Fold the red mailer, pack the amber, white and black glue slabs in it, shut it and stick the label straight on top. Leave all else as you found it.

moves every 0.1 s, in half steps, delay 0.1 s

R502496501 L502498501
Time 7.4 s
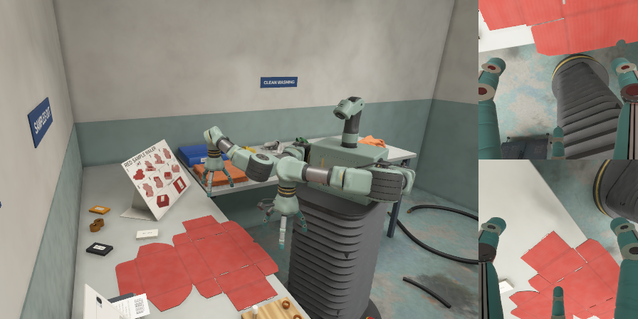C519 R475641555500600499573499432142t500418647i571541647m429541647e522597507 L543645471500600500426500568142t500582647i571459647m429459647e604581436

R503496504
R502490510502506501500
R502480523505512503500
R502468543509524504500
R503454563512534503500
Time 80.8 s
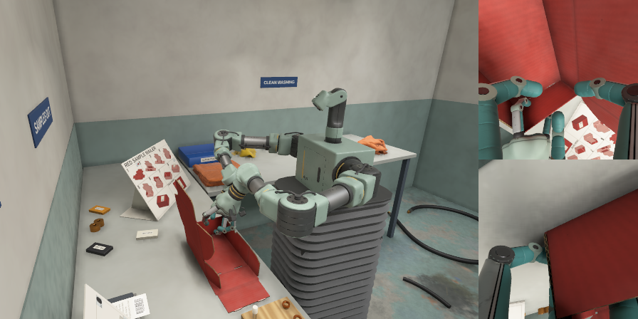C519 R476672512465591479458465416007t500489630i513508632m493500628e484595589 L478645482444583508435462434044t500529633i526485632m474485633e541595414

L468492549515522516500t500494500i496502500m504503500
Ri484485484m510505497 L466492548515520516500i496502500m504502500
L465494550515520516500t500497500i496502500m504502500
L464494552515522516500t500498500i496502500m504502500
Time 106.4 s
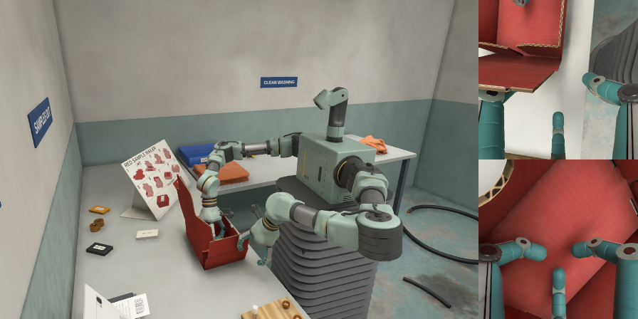C519 R476674495507594468424484437033t500475628i523513632m481512629e484607582 L516655459471590533556488582073t500544646i537475649m462478647e581591389

L474478532491540518500i506505499e467482513
L471482542493532519500i508504499e461482517
L470486548492522516500t500499499i504503498m501501499e453484520
L471492552491512514500i504502498
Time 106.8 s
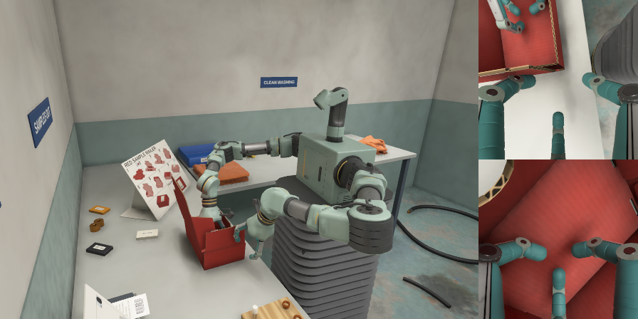C519 R476674495507594468424484437033t500475628i523513632m481512629e484607582 L512652464469588535573498569071t500544646i535478647m462478647e576589390

L472498555489504508500t500498499i503501499
L472506558485500504500t500494499i501505500m507504499
L471516557480498499500t500488497i498510499m514508496
L470524548475498497500t500480494i490516495m524514491
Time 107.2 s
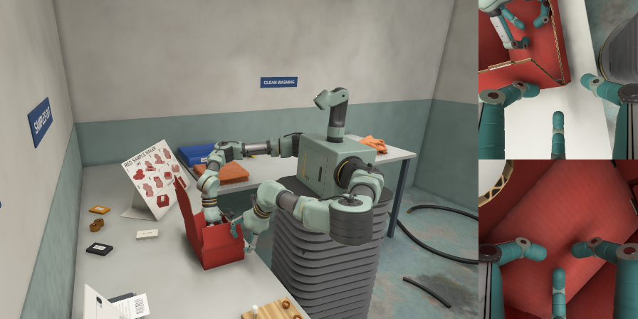C519 R476674495507594468425484436033t500475628i523513632m481512629e484607582 L508652471466589530574506567059t500540645i521476642m465480646e566587395

L474526536476498495500t500478491i486520491m527516486
L484520519t500485492i490514492m518510489
Lt500514500i521492502m484491501
Li530485505m480487502
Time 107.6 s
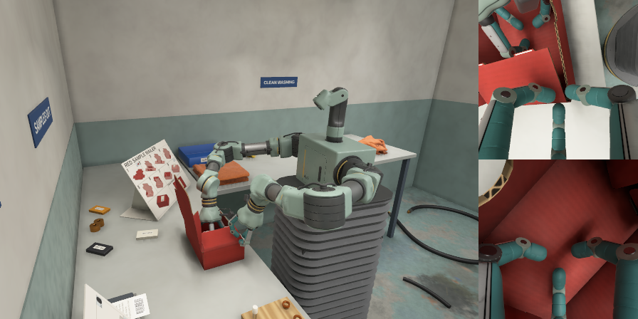C519 R476674495507594468424484436033t500476628i523513632m481512629e484607582 L504655475467593518573513567016t500518636i509494634m483491637e554583403

Li534483506m477486504
L498506504i527487503m490494502
Li517491501m499500501
Lm504502500
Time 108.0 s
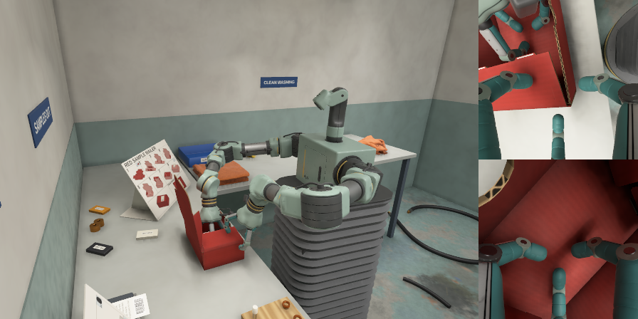C519 R476674495507594467424484437033t500476628i523513632m482512629e484607582 L504655476467593518574513567071t500538640i543477640m463478641e552584404

Li502498501
Li491504501
L496502500496500498500t500498499i486507501m502501500
L487512498492502498500t500496499i481510499m506504499
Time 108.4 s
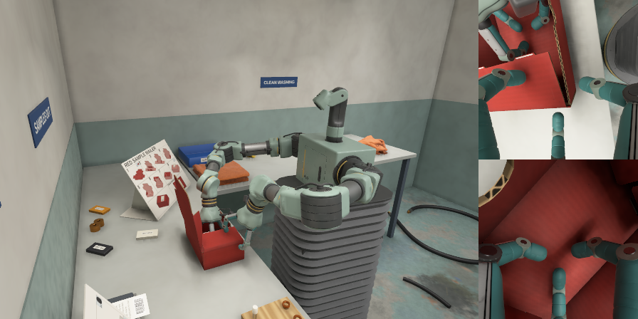C519 R476674495507594467424484437033t500476628i523513632m482512629e484607582 L504655476467593518573513567070t500538640i546474640m466480640e552584404

R502524501 L481522498485504495500t500491497i478512496m512507496
L483526499476508486500t500485494i474515490m520512491
L488524501470512479500t500486494i478512491m517510492
L495522502470514475500t500484492i477513488m522512488
